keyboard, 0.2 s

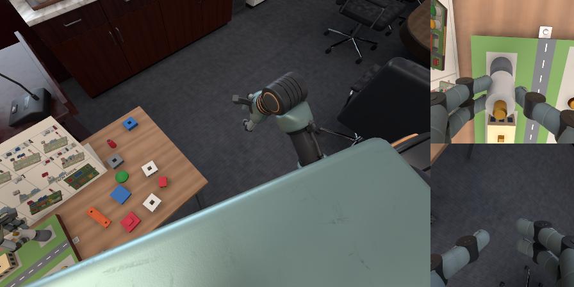R 105 526 382, -17 89 42, 17 -39 90, 27, tips 0 -23 145, 12 22 146, -12 22 146. L -629 703 31, 0 100 -1, 67 0 -75, 21, tips 0 20 145, 12 -19 146, -12 -19 146. Base. Camera 830, 0 89 46, 100 0 0

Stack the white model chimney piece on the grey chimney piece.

R> x1 L> f4 w1 i1 x15
